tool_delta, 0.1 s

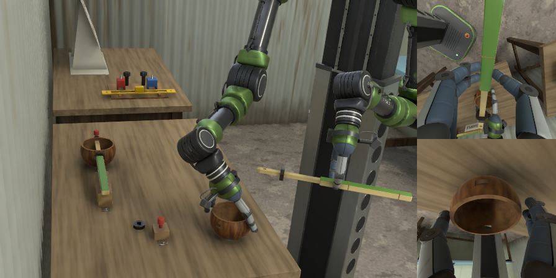R 111 739 1145, 22 94 27, -78 0 63, 126, tips 0 -75 145, 12 74 146, -12 74 147. L 360 588 1100, 0 100 0, -24 0 -97, 15, tips 0 17 144, 12 -16 146, -12 -16 146. Base. Camera 798, 3 41 91, 100 -7 0

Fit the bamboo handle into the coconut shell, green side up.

R501500504500500500500t500500500i500500500m500500500 L500500500500500500486t500472486i500527485m500528485 B500500500
